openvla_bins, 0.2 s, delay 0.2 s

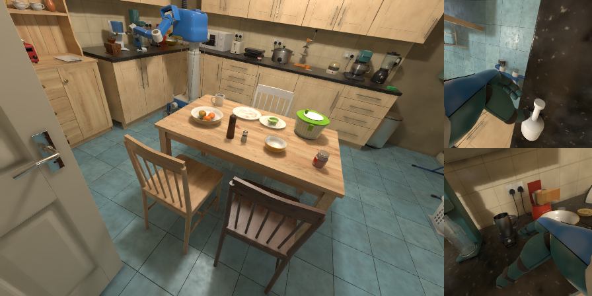R -746 -1629 2694, -77 64 -7, -51 -55 66, 96, tips 15 -12 123, 21 106 124, 4 106 125. L -1004 -1217 2232, -29 2 96, -46 -88 -12, 36, tips 15 -21 124, 21 -72 126, 4 -72 125. Base. Camera 525, 12 -80 -58

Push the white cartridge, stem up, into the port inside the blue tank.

128 128 128 128 128 128 255 128 128 128 128 128 128 128 128 128 122 128 142 125 128 129 90 128 128 128 128 128 128 128 128 128 128 128 128
